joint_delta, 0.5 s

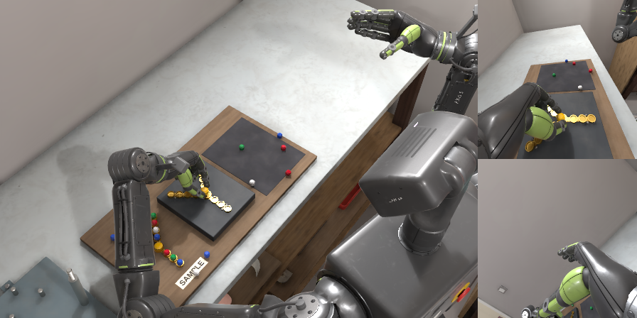R joints 40 35 35 134 -97 85 -86, 368 -255 358, 30 95 6, 95 -30 7, 96, tips 15 -12 123, 21 106 124, 4 106 125, -13 107 122, -28 104 102. L joints 59 35 -37 90 96 -91 -6, 466 114 60, -39 -24 -89, -51 86 -1, 5, tips 16 -33 124, 15 -62 126, 7 -44 67, -10 -41 60, -22 -40 54. Torso joints 255. Camera -157 536 1093, 48 -41 -78, -65 -76 0

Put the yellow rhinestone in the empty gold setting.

L488498497504493510497495t501496499i500505499m500500500r500500500l500500500
